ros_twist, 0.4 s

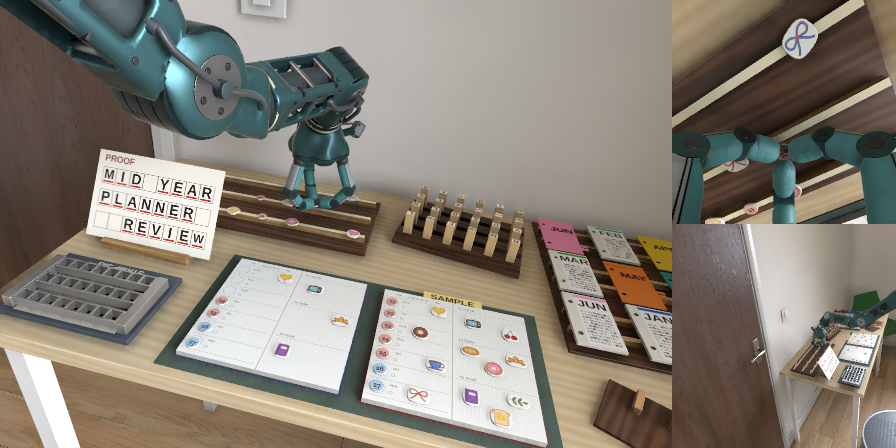R 610 -155 32, 0 0 -100, -90 -44 0, 10, tips 0 -13 136, 12 7 136, -12 7 136. Base. Camera -62 -282 410, 85 11 -51, 18 -98 8

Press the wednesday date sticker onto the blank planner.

twist: {linear: {x: -0.182, y: 0.052, z: 0.032}, angular: {x: -0.01, y: -0.01, z: -0.19}}
gripper: {position: 0.000}
thumb: {thumb_x: 0.000, thumb_y: 0.000, thumb_z: 0.000}
index: {index_x: 0.000, index_y: 0.000, index_z: 0.000}
middle: {middle_x: 0.000, middle_y: 0.000, middle_z: 0.000}
cmd_vel: {linear: {x: 0.000, y: 0.000}, angular: {z: 0.000}}
